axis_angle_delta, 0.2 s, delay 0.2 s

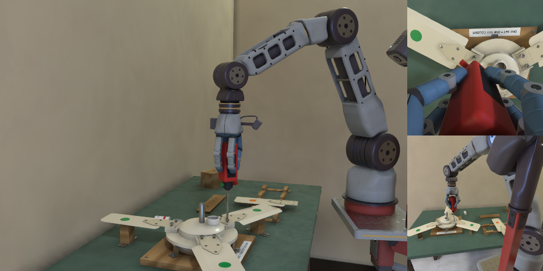R 761 274 1032, 1 2 -100, 21 98 2, 17, tips 19 -16 144, 18 18 145, -18 18 145, -18 -18 145. Base. Camera 702 1385 1264, 11 -99 -13, -99 -11 0

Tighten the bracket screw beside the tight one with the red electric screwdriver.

position: 0.0 0.1 -0.9; gripper: 0.2; thumb: -0.1 3.7 -2.5; index: 0.0 -5.2 -4.2; middle: 0.0 -5.2 -4.2; ring: 0.2 5.2 -4.2
base: 0.0 0.0 0.0
